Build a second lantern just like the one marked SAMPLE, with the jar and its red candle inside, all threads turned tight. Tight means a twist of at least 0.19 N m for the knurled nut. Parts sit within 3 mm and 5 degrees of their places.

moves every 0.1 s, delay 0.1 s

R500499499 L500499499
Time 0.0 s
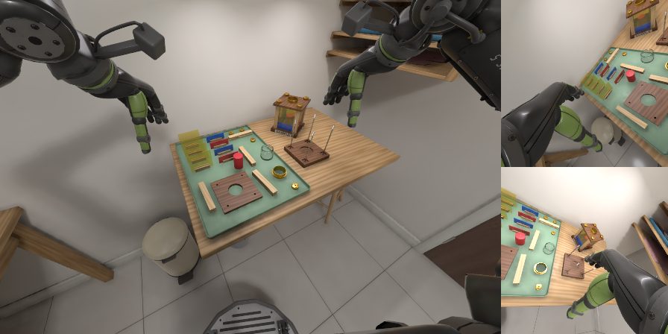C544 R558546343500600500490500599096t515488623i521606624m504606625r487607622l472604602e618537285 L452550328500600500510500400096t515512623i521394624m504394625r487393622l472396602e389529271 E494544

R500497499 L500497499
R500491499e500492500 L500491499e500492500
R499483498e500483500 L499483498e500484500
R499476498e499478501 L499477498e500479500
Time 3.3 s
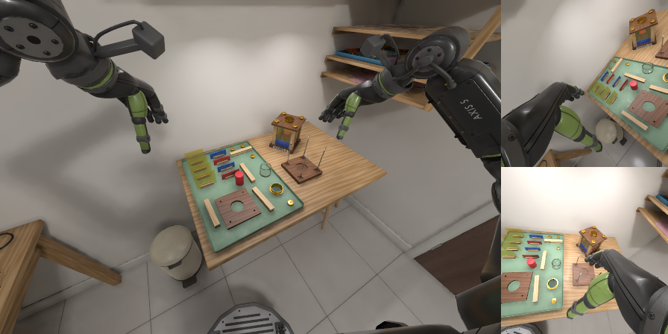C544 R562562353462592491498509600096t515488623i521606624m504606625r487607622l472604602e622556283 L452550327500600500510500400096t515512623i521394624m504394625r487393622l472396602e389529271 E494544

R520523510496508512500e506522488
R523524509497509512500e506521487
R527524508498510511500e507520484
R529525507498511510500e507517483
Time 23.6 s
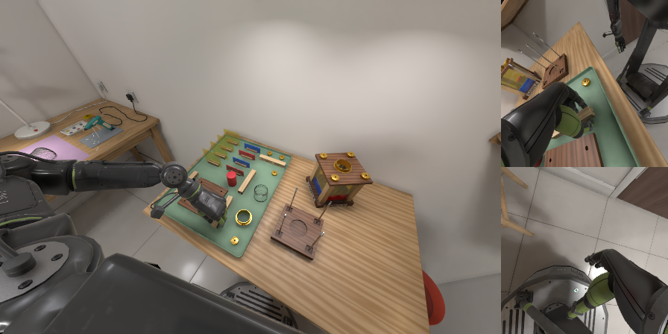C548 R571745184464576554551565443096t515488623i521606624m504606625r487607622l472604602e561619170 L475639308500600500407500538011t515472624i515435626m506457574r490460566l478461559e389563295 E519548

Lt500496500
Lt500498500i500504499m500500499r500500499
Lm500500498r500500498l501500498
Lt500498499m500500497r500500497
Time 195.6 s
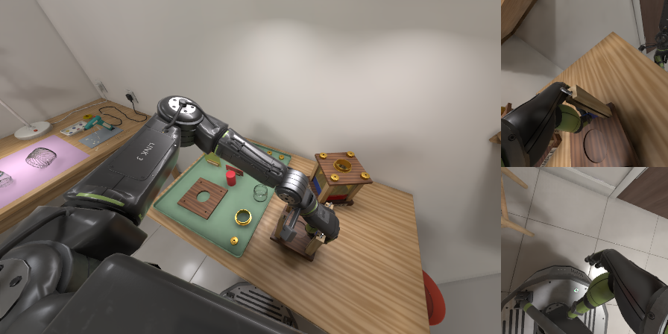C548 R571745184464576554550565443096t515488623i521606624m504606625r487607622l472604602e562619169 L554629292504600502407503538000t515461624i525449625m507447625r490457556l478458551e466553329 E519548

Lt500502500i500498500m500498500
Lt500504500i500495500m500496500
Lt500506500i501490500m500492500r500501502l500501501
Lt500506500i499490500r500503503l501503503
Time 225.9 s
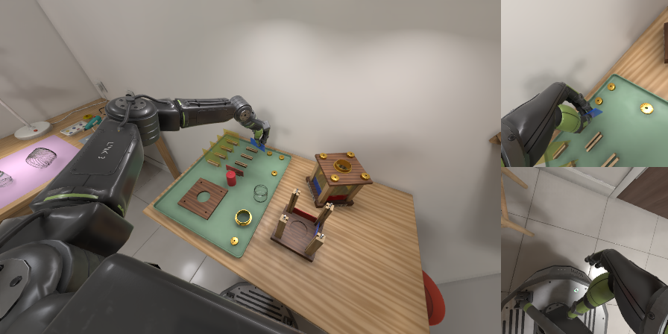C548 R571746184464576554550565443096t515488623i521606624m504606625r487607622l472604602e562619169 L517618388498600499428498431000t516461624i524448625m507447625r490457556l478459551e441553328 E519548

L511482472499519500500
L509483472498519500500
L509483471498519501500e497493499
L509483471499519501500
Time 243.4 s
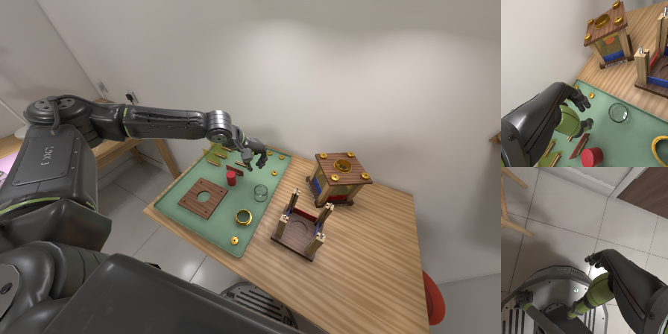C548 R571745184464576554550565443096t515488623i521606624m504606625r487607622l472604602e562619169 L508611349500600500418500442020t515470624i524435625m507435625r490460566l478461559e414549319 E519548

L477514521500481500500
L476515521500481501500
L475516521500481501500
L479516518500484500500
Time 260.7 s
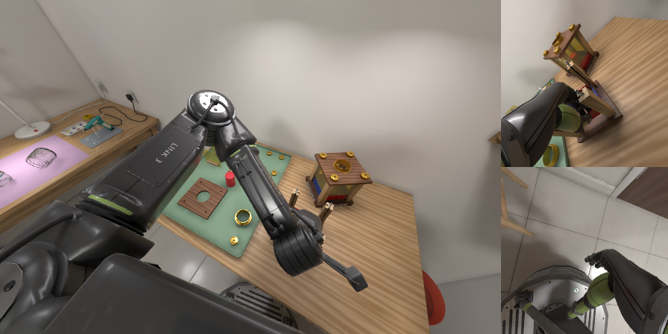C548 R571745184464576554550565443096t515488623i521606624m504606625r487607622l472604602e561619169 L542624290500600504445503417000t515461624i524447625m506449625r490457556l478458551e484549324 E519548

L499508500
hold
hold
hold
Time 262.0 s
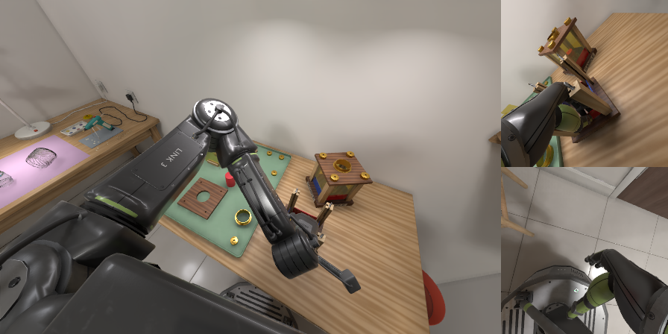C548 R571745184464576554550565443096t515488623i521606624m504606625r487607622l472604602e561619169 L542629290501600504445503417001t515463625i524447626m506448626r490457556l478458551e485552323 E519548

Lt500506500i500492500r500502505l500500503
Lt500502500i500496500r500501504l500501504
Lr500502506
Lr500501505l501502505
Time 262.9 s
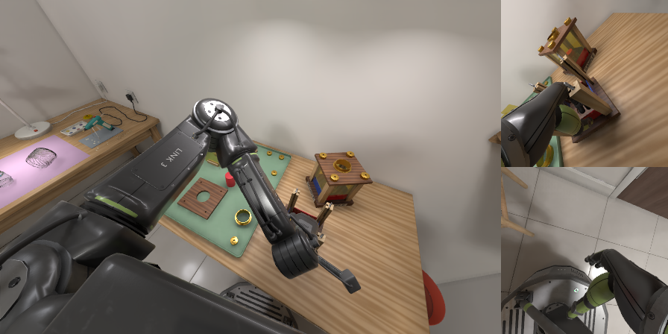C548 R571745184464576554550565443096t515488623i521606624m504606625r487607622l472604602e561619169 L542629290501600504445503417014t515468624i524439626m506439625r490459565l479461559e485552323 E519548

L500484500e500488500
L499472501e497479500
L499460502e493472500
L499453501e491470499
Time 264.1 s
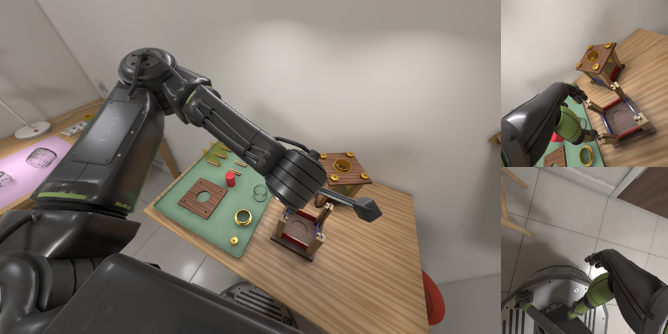C548 R571746184464576554550565443096t515488623i521606624m504606625r487607622l472604602e561619170 L535593307501600503452503412067t515494624i524412626m506412625r490459566l479461560e460532327 E519548

L476522537499494500500
L478525532499495499500
L479528527500496499500
L480530524500497500500
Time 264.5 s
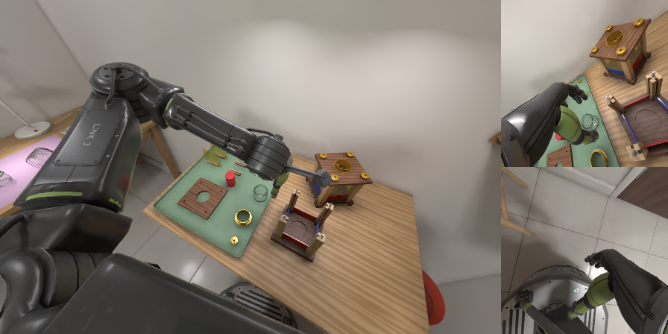C548 R571746184464576554550565443096t515488623i521606624m504606625r487607622l472604602e561619170 L525603323500600501459501409068t515495624i524412626m506411625r490459566l479461560e445538328 E519548

L480530523500497500500
L482527520500497500500
L486520514500497500500e489509498
L492512509
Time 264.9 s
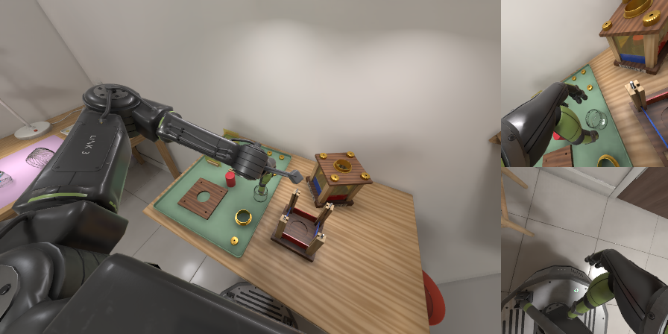C548 R571745184464576554550565443096t515488623i521606624m504606625r487607622l472604602e561619169 L517616333500600500463500407068t515495624i524412626m506411625r490459566l479461560e435547327 E519548

L497505504500499500500
hold
hold
L500499500
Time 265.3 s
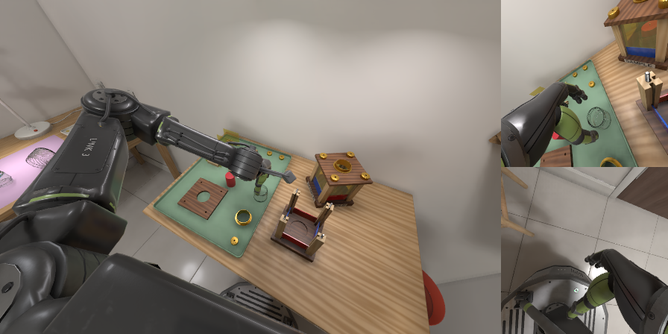C548 R571746184464576554550565443096t515488623i521606624m504606625r487607622l472604602e561619170 L515619336500600500465500406068t515495624i524412626m506411625r490459566l479461560e434548327 E519548

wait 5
L501500500
hold
hold
hold
L500503500
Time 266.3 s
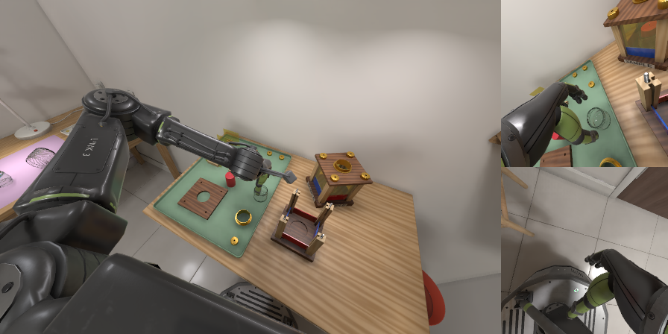C548 R571746184464576554550565443096t515488623i521606624m504606625r487607622l472604602e561619170 L515619336500600500465500406068t515495624i524412626m506411625r490459566l479461560e434548327 E519548

L500508500
L500513500
L501515500
L501516500
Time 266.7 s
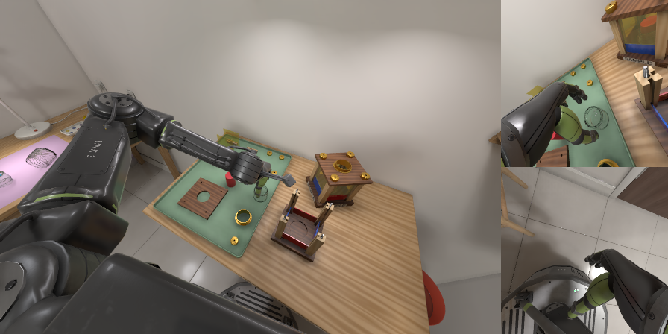C548 R571746184464576554550565443096t515488623i521606624m504606625r487607622l472604602e561619170 L515623336500600500465500406068t515495624i524412626m506411625r490459566l479461560e435550327 E519548

L500514500
L500511500
L500508500
hold
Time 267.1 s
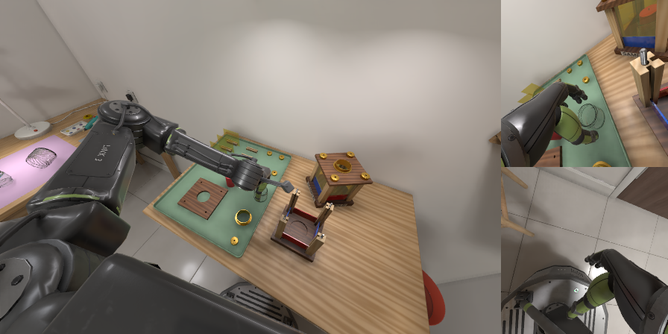C548 R571746184464576554550565443096t515488623i521606624m504606625r487607622l472604602e561619170 L515629335500600500465500406068t515495624i524412626m506411625r490459566l479461560e436555327 E519548

L500501500
hold
Lt500494500i500504500m500505500
hold
Lt500494500m500505500
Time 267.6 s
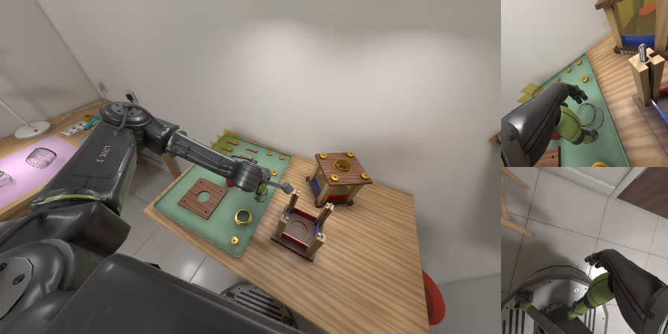C548 R571746184464576554550565443096t515488623i521606624m504606625r487607622l472604602e561619170 L515630335500600500465500406063t515492624i524414626m506414625r490459566l479461560e436555327 E519548

Lt500495500i500504500m500505500
Lt500496500i500504500m500505500
Lt500496500i500504500m500505500
Lt500496500i500505500m500505500
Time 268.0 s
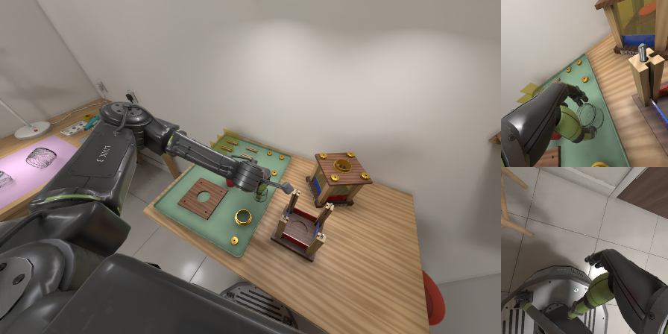C548 R571746184464576554550565443096t515488623i521606624m504606625r487607622l472604602e561619170 L515630335500600500465500406052t515486624i524419626m506420625r490459566l479461560e436555327 E519548

Lt500496500i500505500m500505500
Lt500501500i500505500m501500500
Li500506500
Li500506500m500499500
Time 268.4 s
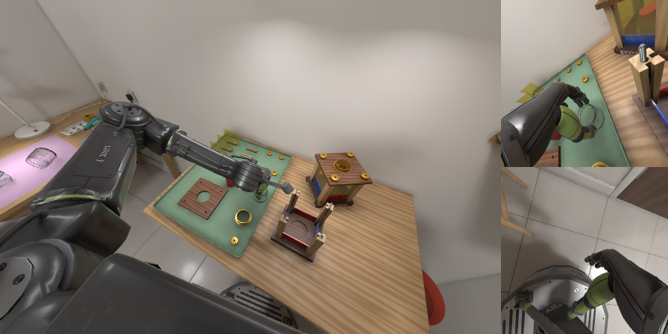C548 R571746184464576554550565443096t515488623i521606624m504606625r487607622l472604602e561619170 L515630335500600500465500406048t515486624i524424626m506422626r490459566l479461560e436555327 E519548

Lt500494499i499502499m500503499r500500499
Lt501484498i499504499m499507499r500500497l500500498
Lt502476496i499508498m500511497l501500497
Li499510498r500500497
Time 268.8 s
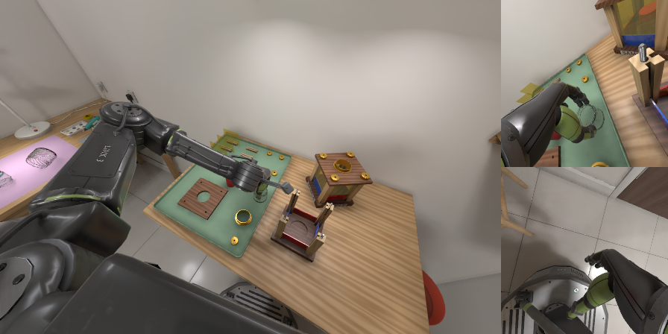C548 R571746184464576554550565443096t515488623i521606624m504606625r487607622l472604602e561619170 L515630335500600500465500406045t515484624i524425625m506423625r490459564l478461559e436555327 E519548

Lt502478496i499512498m500512497r500500497l501499497
Lr500500497
Lr500500497l500500498
Lr500500497l500500498
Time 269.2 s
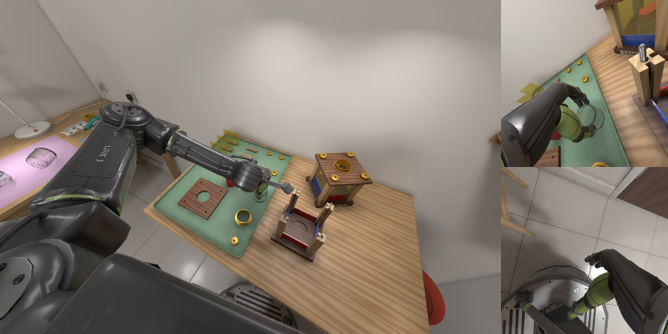C548 R571746184464576554550565443096t515488623i521606624m504606625r487607622l472604602e561619170 L515630335500600500465500406044t515484624i524426625m506423625r490459561l479460555e436555327 E519548

L499496500
L499491500r500499497l500499498e499491500
L503478498e501484500
L508462494e504477500
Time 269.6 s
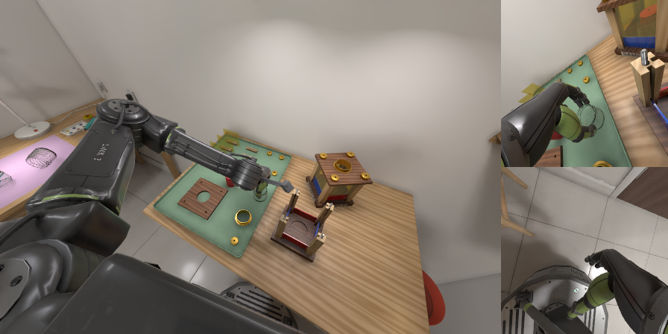C548 R571745184464576554550565443096t515488623i521606624m504606625r487607622l472604602e561619169 L515627335500600500465500406044t515484624i524426625m506423625r490459558l479460553e436554327 E519548

L512452490r500499499l500499499e509473500
L517450485e516471500
L520451482e520471500
L521452482t501477495r499499499l500499499e521473499
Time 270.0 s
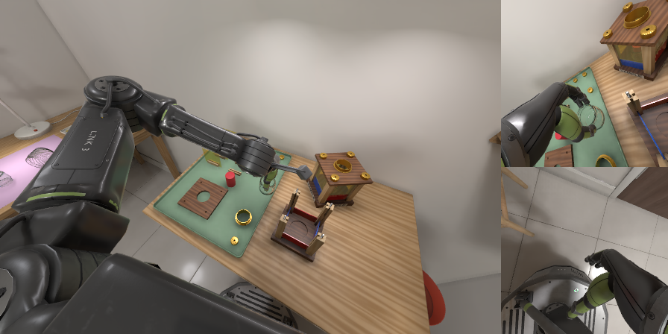C548 R571745184464576554550565443096t515488623i521606624m504606625r487607622l472604602e561619169 L521607330500600500465500406044t515484624i524426625m506424625r490458557l478459552e440543328 E519548

L521453482e523472497
L521455482e524471495
L522464478
L525480471500499500500
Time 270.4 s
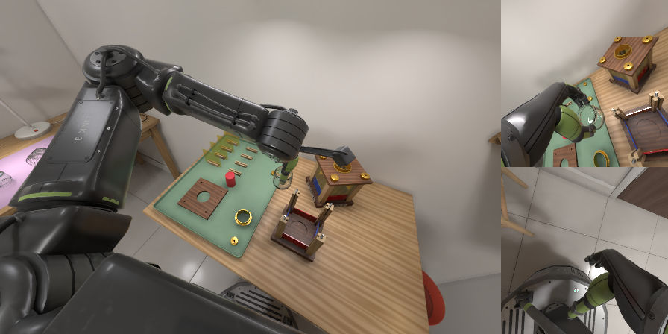C548 R571746184464576554550565443096t515488623i521606624m504606625r487607622l472604602e561619170 L531587321500600500465500406044t515484624i524426625m506423625r490457556l478458551e449531326 E519548

L526496467
L525507466
L522510470
L516508477e530499493
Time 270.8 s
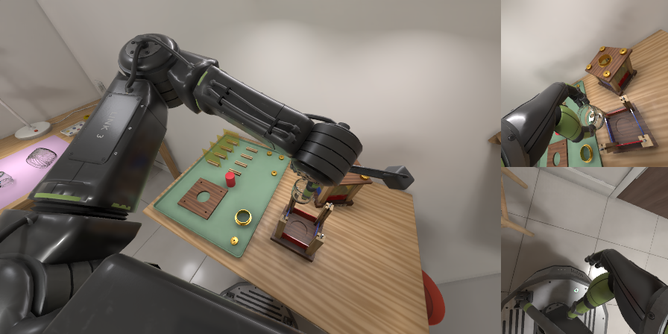C548 R571746184464576554550565443096t515488623i521606624m504606625r487607622l472604602e561619170 L542587307500600500466500406044t515484624i524426625m506423625r490457556l478458551e466527324 E519548

L509504486
L503501495
hold
hold
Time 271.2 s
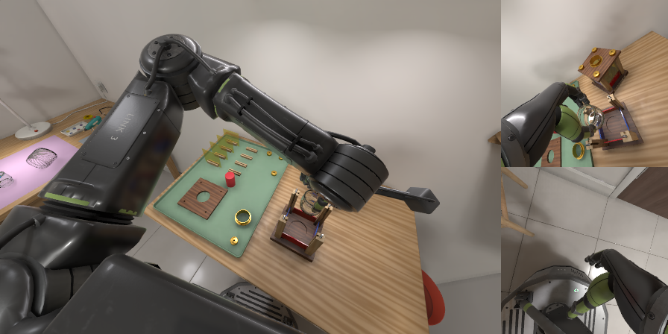C548 R571746184464576554550565443096t515488623i521606624m504606625r487607622l472604602e560619170 L545589302500600500466500406044t515484624i524426625m506423625r490457556l478458551e475526322 E519548

hold
hold
L499499500
hold
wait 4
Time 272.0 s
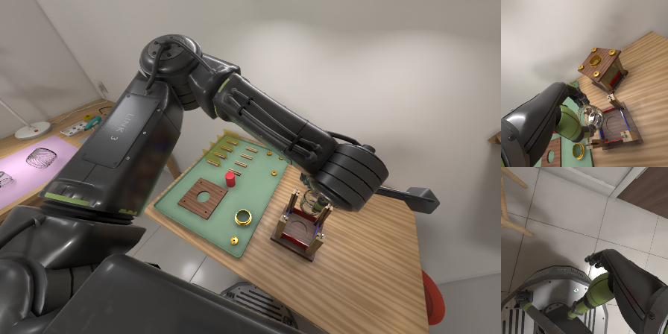C548 R571746184464576554550565443096t515488623i521606624m504606625r487607622l472604602e561619170 L545589302500600500466500406044t515484624i524426625m506423625r490457556l478458551e475527322 E519548

hold
L498499501t503477496i498511498
hold
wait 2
L499508501
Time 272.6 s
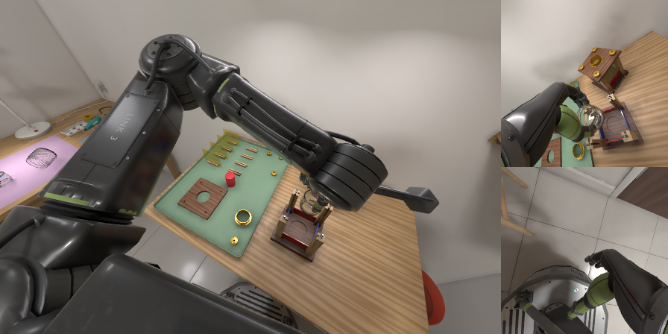C548 R571746184464576554550565443096t515488623i521606624m504606625r487607622l472604602e561619170 L545589302500600500466500406044t516483625i524426626m506423625r490457556l478458551e475527322 E519548

L499519501
L499530500
L500538500t501478495
L500541500500499500500e511522502
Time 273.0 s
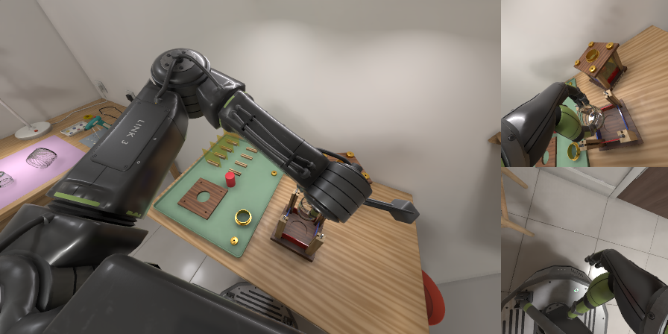C548 R571746184464576554550565443096t515488623i521606624m504606625r487607622l472604602e561619170 L545599302500600500466500406044t516483625i524426626m506423625r490457556l478458551e477531323 E519548

L499541501e511523501
L499540500e509524501
L499539501e508524501
L499531501e506520500
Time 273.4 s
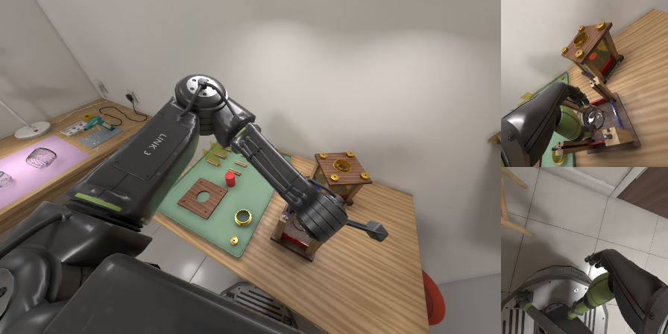C548 R571745184464576554550565443096t515488623i521606624m504606625r487607622l472604602e561619170 L545617302500600500467500406044t516483624i524426626m506423625r490457556l478458551e481541324 E519548

L499520500e504513500
L499512500e503508500
L499507500
L499504501
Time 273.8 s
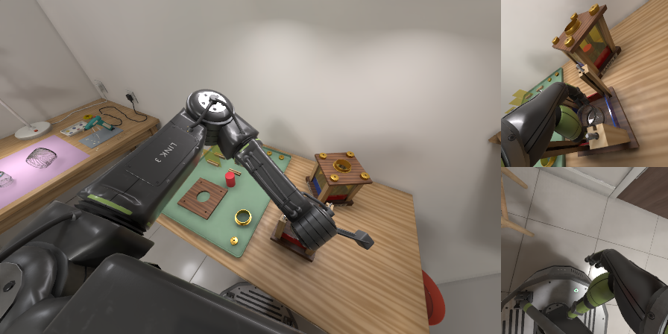C548 R571746184464576554550565443096t515488623i521606624m504606625r487607622l472604602e561619170 L545626302500600500467500406044t516483624i524426626m506423625r490457556l478458551e483548324 E519548

L499503501
Lt500478495
hold
hold
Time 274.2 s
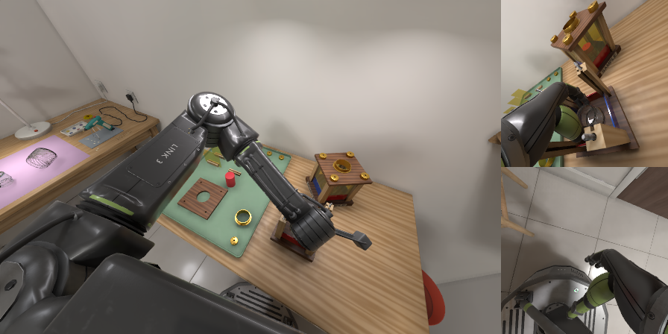C548 R571746184464576554550565443096t515488623i521606624m504606625r487607622l472604602e561619170 L545627302500600500467500406044t515483624i524426626m506423625r490457556l478458551e483549324 E519548

Lt500489498i499505499m500506499
Lt501500500i500499500m500501500
Lt501502500i500498500m500498500
Lt501504500i500496500m500496500
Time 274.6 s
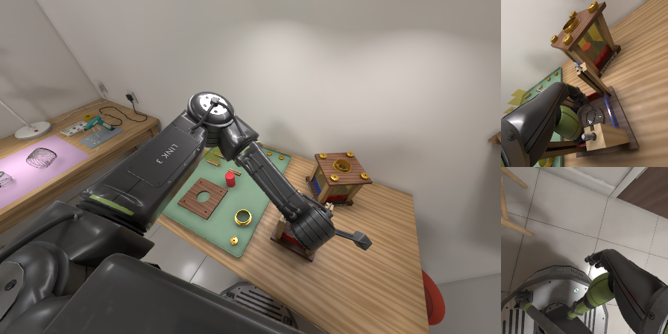C548 R571746184464576554550565443096t515488623i521606624m504606625r487607622l472604602e561619170 L545627302500600500467500406047t515485624i524425626m506423625r490457556l478458551e483549324 E519548

L499500500t500506500i500491500m500492500r500501502l500501501
Lt500505500m500494500r501503503l501502505
Lt500502500i500495500m500498500r500502506l500501503
Li500499500r500501504l501502505
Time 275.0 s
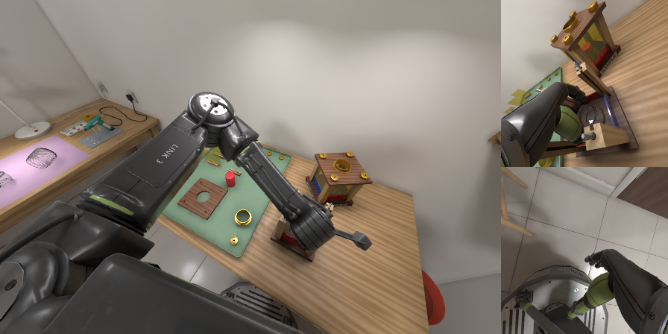C548 R571746184464576554550565443096t515488623i521606624m504606625r487607622l472604602e561619170 L545627302500600500467500406060t515491624i524417626m506416625r490459558l478459553e483549324 E519548

Ll500500503
Lr500500502l500500503
Lr500500502l500500502
Lr500500502
Lr500500502
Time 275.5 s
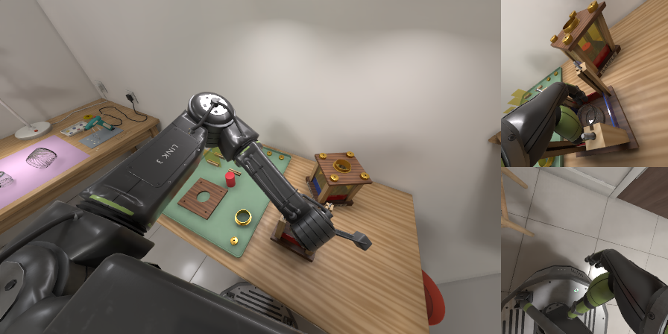C548 R571746184464576554550565443096t515488623i521606624m504606625r487607622l472604602e561619170 L545627302500600500467500406059t515490624i524416626m506417625r490460563l478460558e483549324 E519548

L499491500r500500502l501500501
L499478501r500500502
L499465501
L499455501l500501501e492470499
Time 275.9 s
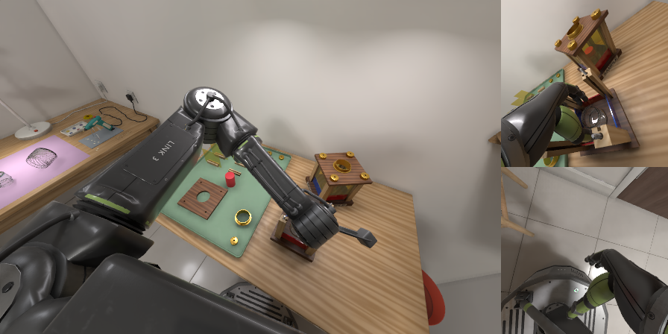C548 R571746184464576554550565443096t515488623i521606624m504606625r487607622l472604602e561619170 L545621302500600500467500406059t515490624i524416626m506417625r490460565l479460559e482547324 E519548

L499450500e492468497
L500448501e490468496
L494458509t500496500i500501500m500502500
L485474522t500490499i500504499m500505499r500500498l501500498
